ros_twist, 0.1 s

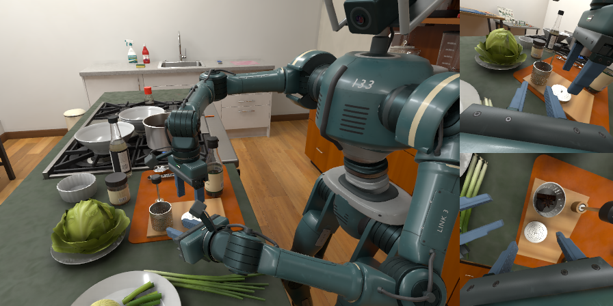R 505 -62 84, 0 0 -100, 32 -95 0, 78. L 552 22 72, 38 -87 -31, -92 -40 0, 34. Base. Camera 628 543 513, -33 -84 -44, -93 37 -1

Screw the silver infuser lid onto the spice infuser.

right_twist: {linear: {x: -0.010, y: -0.001, z: -0.121}, angular: {x: 0.00, y: 0.00, z: 0.00}}
right_gripper: {position: 0.078}
left_twist: {linear: {x: 0.000, y: 0.000, z: 0.000}, angular: {x: 0.00, y: 0.00, z: 0.00}}
left_gripper: {position: 0.034}
cmd_vel: {linear: {x: 0.000, y: 0.000}, angular: {z: 0.00}}
